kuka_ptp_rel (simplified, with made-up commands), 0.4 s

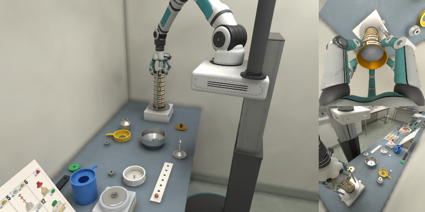R joints 36 43 95 1 42 -45, 525 -336 336, 1 0 -100, 99 15 1, 83, tips 0 -49 147, 46 -15 147, 29 40 147, -29 40 147, -46 -15 147. Torso joints 918. Base. Camera -40 1046 749, 34 -85 -41, -92 -38 1

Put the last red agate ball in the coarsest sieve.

PTP_REL {A1 0.00, A2 -2.54, A3 0.24, A4 -0.03, A5 2.31, A6 0.04}
GRIP(88.6)
